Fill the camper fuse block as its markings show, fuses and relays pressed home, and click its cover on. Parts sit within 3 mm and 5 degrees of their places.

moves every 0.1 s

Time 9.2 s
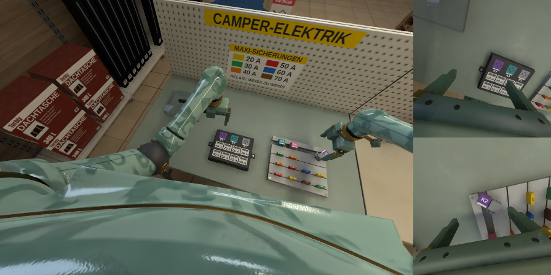C562 R636655316500600502470501405110e629562254 L508634338500600500599500484110e465599283

R503497494497501499500
hold
hold
R501500499500496500460
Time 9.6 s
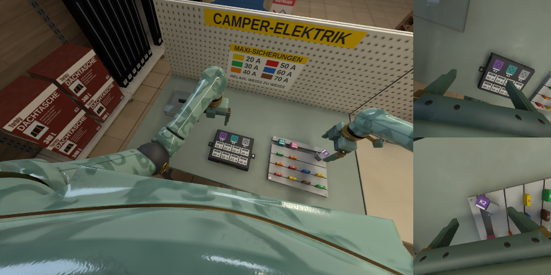C562 R636655315500600500470500405109e630561254 L508634338500600500599500484110e465599283

R502500498500492500460
R503500498500487500460
R504499497500483500472
R505499496501478500500
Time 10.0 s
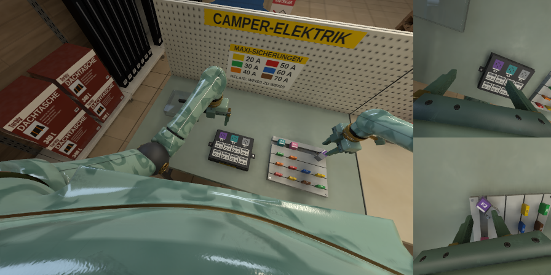C562 R638655314500600500492500400042e630561253 L508634338500600500599500484110e465599283

R505500495501473500500
R506501495500472500500
R506501496500473500500e501498500
R504502496500477500500
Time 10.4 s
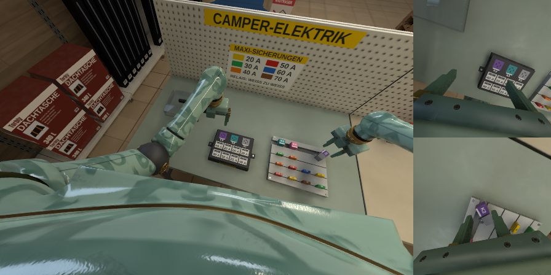C562 R641655312500600500533500405042e631561251 L508634338500600500599500484110e465599283

R503502497500482500500
R502505498500487500500
R502507499500492500500
R501507499500496500500
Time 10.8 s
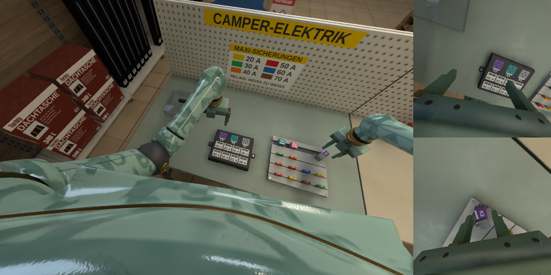C562 R642658311499600500548500413042e630563252 L508634338500600500599500484110e465599283

R500505499
R500503499
hold
hold
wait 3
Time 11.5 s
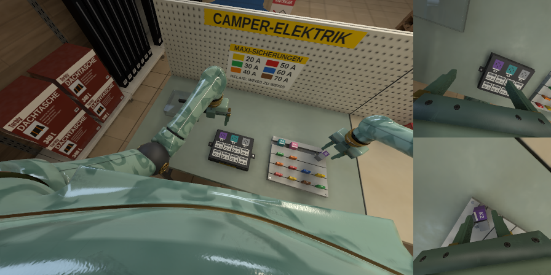C562 R642659311499600500549500413042e629564252 L508634338500600500599500484110e465599283

hold
hold
R499506502500499499500 L494500501500502500460
R498513504500498499500 L488501503500505500460
R498515503 L480502506500509500460
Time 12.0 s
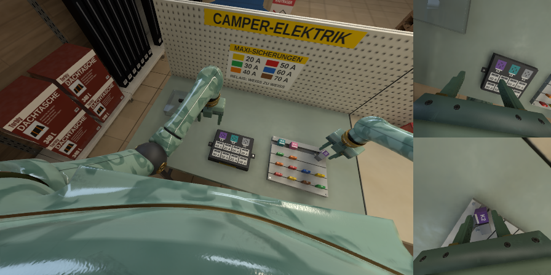C562 R641663312500600500550500414042e628566254 L504635339500600500598500478065e463599283

R499513501 L473503508500512500466
R500510499 L465504509500515500500
R500505500501500500460 L458505511500518500500
R500502500501500500460 L452506514500521500500
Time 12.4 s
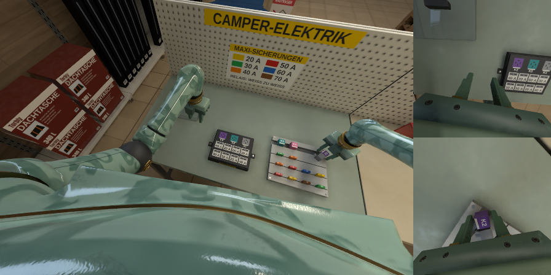C562 R641667312500600501550501414028e625569256 L488637343500600500589500455040e452601285

R500500499500500500460 L449506515500523500500
R500494499 L448506515500523500500
R500488500 L448507515500523500500
R498479500500499500500 L448507514500523500500
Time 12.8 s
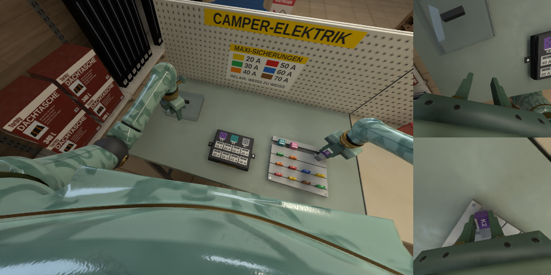C562 R641663312500600500551500414027e626567254 L465640350500600500568500427040e434599287

R494473501500497500500 L448507514500523500500
R484471503500491500500 L448508515500523500500
R471473506500484500500 L449509515500523500500
R459482508500477500500 L453509514501521500500
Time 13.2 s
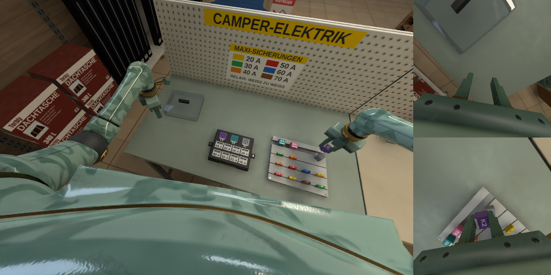C562 R632652314500600501565500424027e631560251 L443644357500600499540499408040e421595289

R451492510499472500500 L458509512501519500500
R447498511499470500500 L466509509500514501500
R447500511500470500500e490503518 L474508507500509501500
R447500510500470500500 L483509505501505500500
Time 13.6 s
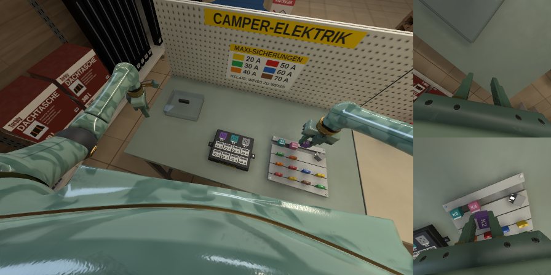C562 R609651319501600500592499461027e628561256 L429647361500600499522499402040e415591290

R447499510500470500500 L490509503501502500500
R447500510500471500500 L496508501
R447500510500471501500 L499506500
R447500511500470501500
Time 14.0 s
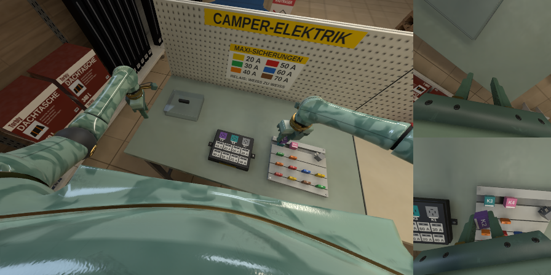C562 R586651324500600500600500505027e621565266 L427651361500600500521500402040e415590290

R447500511500470500500
R447499510501470500500
R447499510501470500500
R447500510500471500500
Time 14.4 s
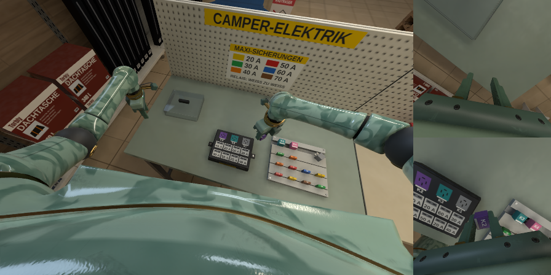C562 R563651329500600500587500550027e609568276 L427651361500600500521500402040e415591290

R447500510500471500500
R447499511501470500500
R449499510501471500500e459502521
R452500509500473500500
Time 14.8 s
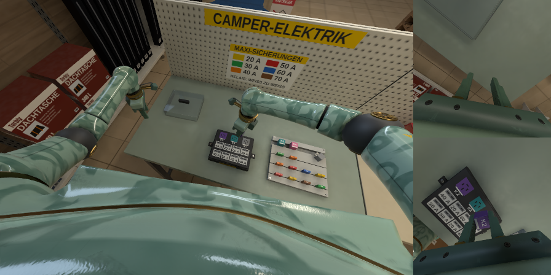C562 R540651333501600500557500582027e592571286 L427651361500600500521500402040e415591290

R457502508500476500500
R465505506501481501500
R474508504501485501500
R485511502500491500500
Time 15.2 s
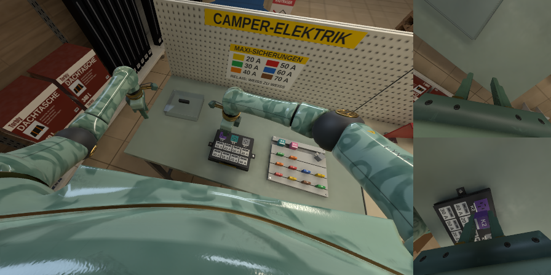C562 R526654336500600500532500595027e576573290 L428651361500600500521500402040e415591290

R494512501500496500500
R498510501
R500506500501500500500
hold
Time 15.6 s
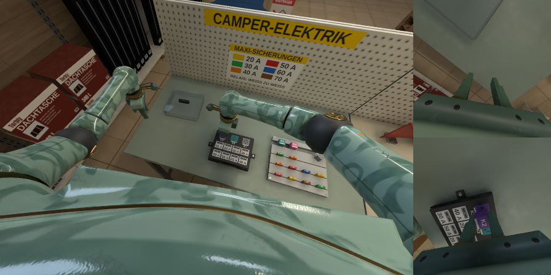C562 R525658336500600500531500595027e572575289 L428651361500600500521500402040e415591290

hold
R501500500
hold
hold
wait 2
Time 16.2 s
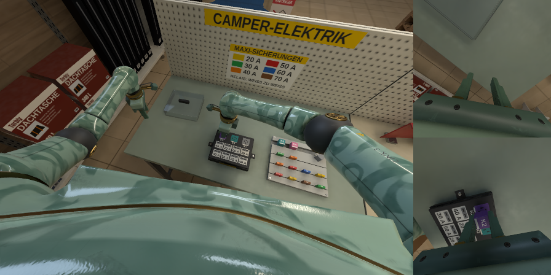C562 R525658336500600500531500595027e573575289 L428651361500600500521500402040e415591290

R498501501
R496503503499499500500
R497504503
R499504501
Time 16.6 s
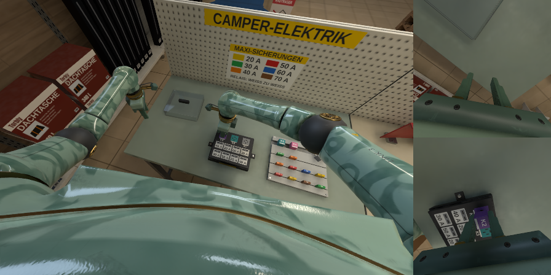C562 R524659338500600499530501595027e569576289 L428651361500600500521500402040e415591290

R500504500
R500505499
R500507499
R500508500
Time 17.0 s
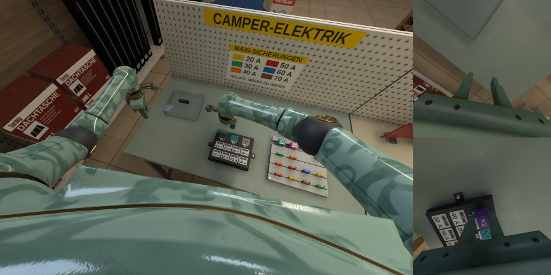C562 R524661338500600500530500595027e568577289 L427651361500600500521500402040e415591290

R500510499
R500513499
R500516499
R500516499
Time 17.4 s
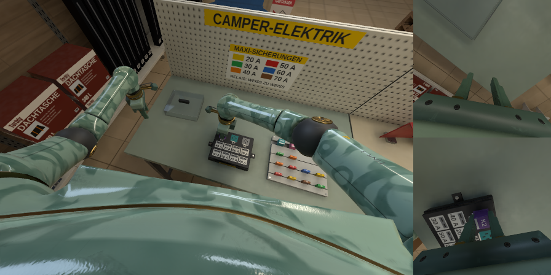C562 R524663338501600500530500596027e566578289 L427651362500600500521500402040e415591291

R500514499
hold
R500508499
R500502499
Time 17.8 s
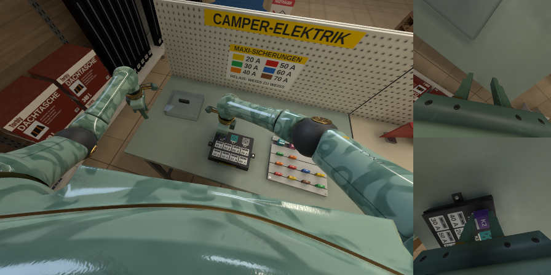C562 R524663338501600500530500595027e566578289 L428651362500600500521500402040e415591291

R500501499
hold
hold
hold
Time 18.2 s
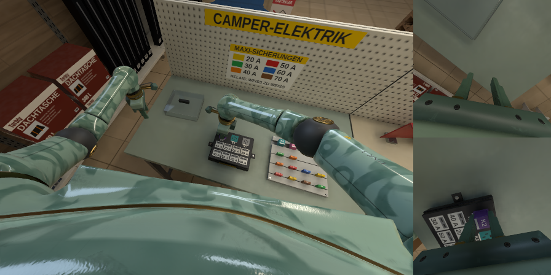C562 R524663338501600500530500595027e567578288 L428651361500600500521500402040e415591290

R500500499500500500515
hold
hold
hold
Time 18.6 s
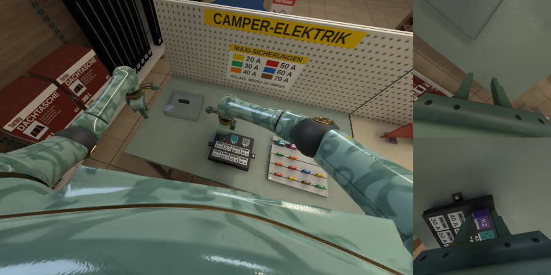C562 R524663338501600500530500595042e567578288 L428651361500600500521500402040e415591290

hold
R500499500
R500497500
R500493500
R501489500
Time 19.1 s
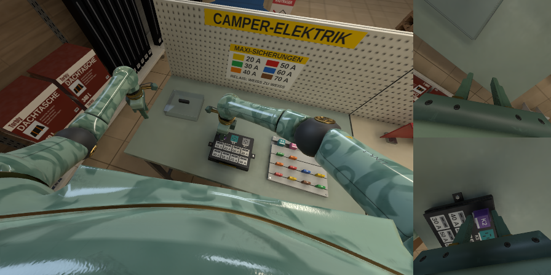C562 R524662338500600500530500595042e568577288 L428651361500600500521500402040e415591290

R506484499
R514483498
R526488495
R537494494e538493495
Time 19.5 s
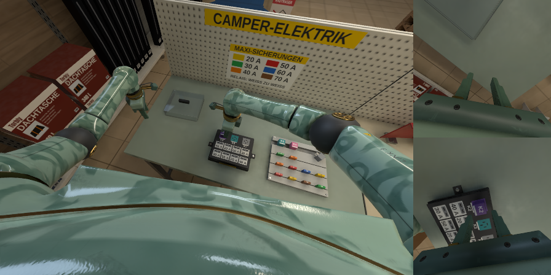C562 R530656337501600500530500595042e578574288 L428651361500600500521500402040e415591290

R546498493e541493491
R549500492500501501500
R549500491
R550500491
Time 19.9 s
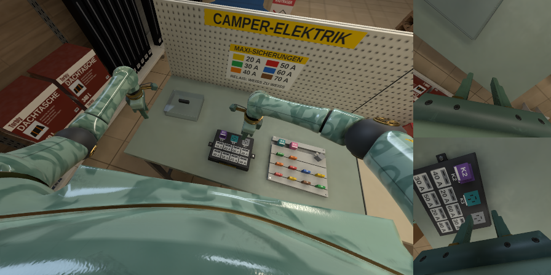C562 R551655333500600500531500595042e596572283 L427651361500600500521500402040e415591290

R550500492
R550500492
R550500492
R549500492
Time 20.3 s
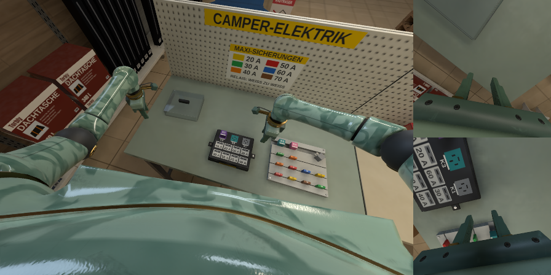C562 R573655330499600500531500595042e610570274 L427651361500600500521500402040e415591290

R545501492
R541502493500501499500
R533503495
R525505496
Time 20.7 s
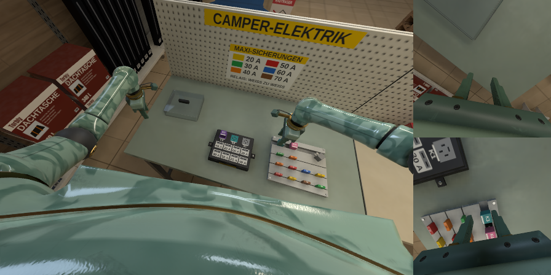C562 R591656327500600500532500595042e617569268 L427651361500600500521500402040e415591290

R517507497
R510509498
R504508498
R501505499
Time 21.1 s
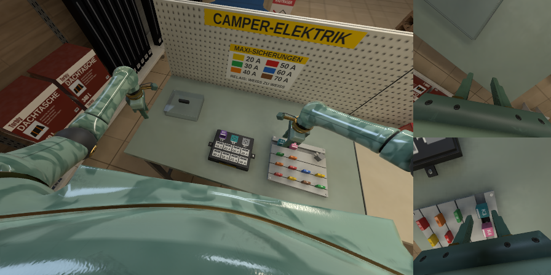C562 R596660326500600500532500595042e618570266 L427651361500600500521500402040e415591290

R500502500
hold
hold
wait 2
R498503501500499500500
